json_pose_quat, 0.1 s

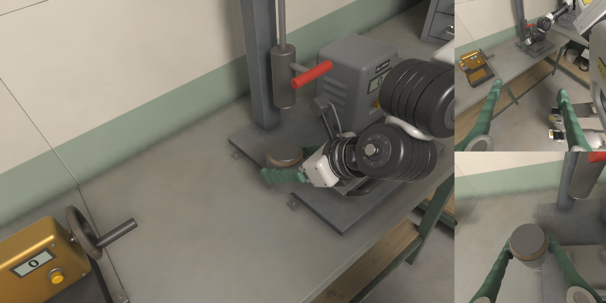R 491 -649 980, 63 -49 -61, -62 -79 0, 69. L 350 14 1285, 9 -79 -60, -98 1 -17, 124. Camera 458 -204 1449, 23 -70 -68, -97 -17 -15
{"right": {"position": [0.491, -0.649, 0.980], "rotation": [0.144, 0.847, -0.293, 0.420], "gripper": 0.069}, "left": {"position": [0.350, 0.014, 1.285], "rotation": [0.258, 0.601, -0.663, 0.364], "gripper": 0.124}}

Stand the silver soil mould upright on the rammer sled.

{"right": {"position": [0.444, -0.676, 0.984], "rotation": [0.159, 0.836, -0.318, 0.418], "gripper": 0.060}, "left": {"position": [0.350, 0.015, 1.285], "rotation": [0.258, 0.601, -0.663, 0.365]}}
